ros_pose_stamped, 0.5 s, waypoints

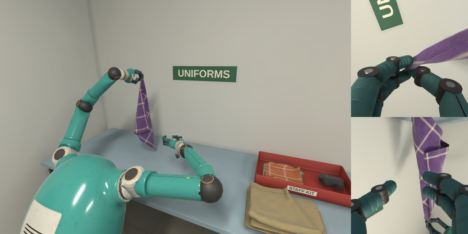R 497 -182 242, 64 76 -9, -77 64 0, 36, tips 0 -27 146, 12 26 147, -12 26 147. L 611 89 585, 98 -1 -21, -19 34 -92, 0, tips 0 5 146, 12 -3 146, -12 -4 148. Base. Camera -443 -710 735, 84 44 -32, 45 -89 -3
right_pose: {position: {x: 0.4973, y: -0.1818, z: 0.2423}, orientation: {x: -0.312, y: 0.669, z: 0.284, w: 0.612}}
right_gripper: {position: 0.0357}
right_thumb: {thumb_x: 0.0000, thumb_y: -0.0270, thumb_z: 0.1458}
right_index: {index_x: 0.0115, index_y: 0.0258, index_z: 0.1470}
right_middle: {middle_x: -0.0115, middle_y: 0.0259, middle_z: 0.1468}
left_pose: {position: {x: 0.6109, y: 0.0887, z: 0.5849}, orientation: {x: -0.442, y: 0.638, z: -0.366, w: 0.513}}
left_gripper: {position: 0.0000}
left_thumb: {thumb_x: 0.0000, thumb_y: 0.0047, thumb_z: 0.1461}
left_index: {index_x: 0.0115, index_y: -0.0031, index_z: 0.1460}
left_middle: {middle_x: -0.0115, middle_y: -0.0043, middle_z: 0.1477}
base: {forward: 0.0000, left: 0.0000, turn_left: 0.000}

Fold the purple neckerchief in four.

right_pose: {position: {x: 0.4974, y: -0.1815, z: 0.2424}, orientation: {x: -0.312, y: 0.669, z: 0.284, w: 0.612}}
right_gripper: {position: 0.0362}
right_thumb: {thumb_x: 0.0000, thumb_y: -0.0276, thumb_z: 0.1457}
right_index: {index_x: 0.0115, index_y: 0.0259, index_z: 0.1469}
right_middle: {middle_x: -0.0115, middle_y: 0.0260, middle_z: 0.1467}
left_pose: {position: {x: 0.6111, y: 0.0892, z: 0.5848}, orientation: {x: -0.442, y: 0.638, z: -0.366, w: 0.513}}
left_thumb: {thumb_x: 0.0000, thumb_y: -0.0109, thumb_z: 0.1388}
left_index: {index_x: 0.0115, index_y: 0.0066, index_z: 0.1419}
left_middle: {middle_x: -0.0115, middle_y: 0.0084, middle_z: 0.1418}
base: {forward: 0.0021, left: -0.0853, turn_left: -0.004}
